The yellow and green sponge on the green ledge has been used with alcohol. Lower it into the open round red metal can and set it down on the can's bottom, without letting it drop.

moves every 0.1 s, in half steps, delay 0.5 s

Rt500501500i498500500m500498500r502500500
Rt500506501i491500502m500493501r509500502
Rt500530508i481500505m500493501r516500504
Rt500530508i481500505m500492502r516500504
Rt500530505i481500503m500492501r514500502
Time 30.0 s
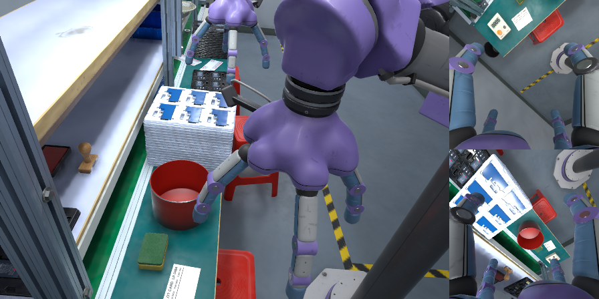C539 R508589463500600500505500400195t500390679i609500679m500609679r391500679 L524586323500600500495500600196t500610679i610500679m500390679r390500679

Rt500534500i481500503m500493501r510500501
Rt500538494i481500501m500494500r508500500
Rt500537491i481500501m500494500r507500500
Rt500535485i481500499m500494499r506500499
Rt500533482i481500498m500494499r506500499
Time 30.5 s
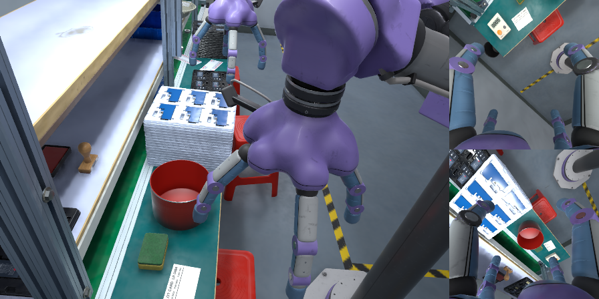C539 R508589463500600500505500400167t500415686i593500683m500602680r405500682 L524586323500600500494500600196t500610679i610500679m500390679r390500679

Rt500526484i481500497m500494499r506500499
Rt500520488i481500496m500494499r506500498
Rt500517490i482500495m500494499r506500498
Rt500516490i482500494m500495499r506500498
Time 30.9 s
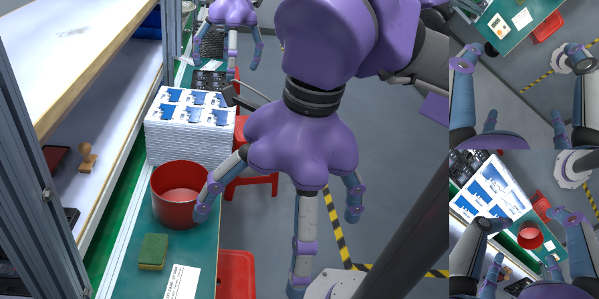C539 R508589463500600500505500400113t500461682i570500685m500593681r417500683 L524586323500600500494500600196t500610679i610500679m500390679r390500679

R497508489490504497500t500516488i483500493r506500498
R491520473473510495500t500517480i483500493
R485528463463512492500t500517476i484500491
R485530459459514492500t500514480i484500491
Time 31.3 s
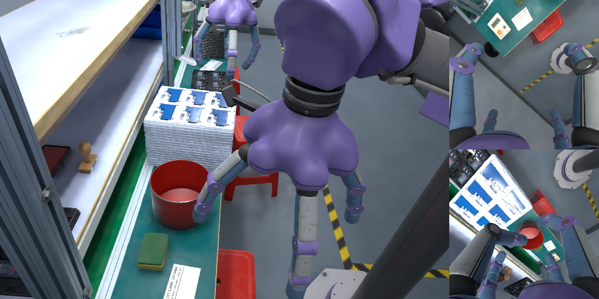C539 R508589463500600500505500400067t500498662i546500682m500585680r425500682 L524586323500600500494500600196t500610679i610500679m500390679r390500679

R484528456459514492500t500508485i485500490
R483526458459516492500t500503490i486500489
R483526460459516492500t500501495i486500489
R484524460459514492500i487500488
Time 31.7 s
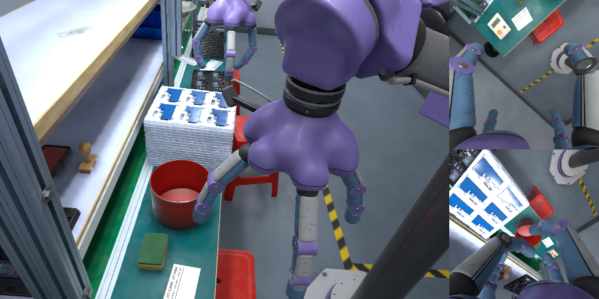C539 R507591460502600491502491400041t500520645i524500674m500580679r432500679 L524586323500600500494500600196t500610679i610500679m500390679r390500679

R484522460459514492500t500500501i488500488
R484522460460516491500i489500487
R486522461460516491500t500500501i490500487
R487522464460514491500i490500486
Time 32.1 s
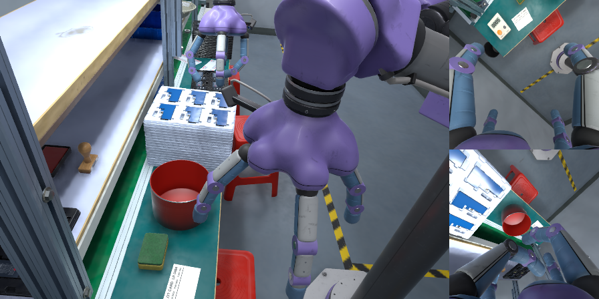C539 R504597450505593463490463408027t500534622i505500662m500580679r432500679 L524586323500600500494500600196t500610679i610500679m500390679r390500679

R487520464458514490500i491500486
R487520464460516491500i491500486
R486520466460518491500i492500485
R486516470460520491500i492500486
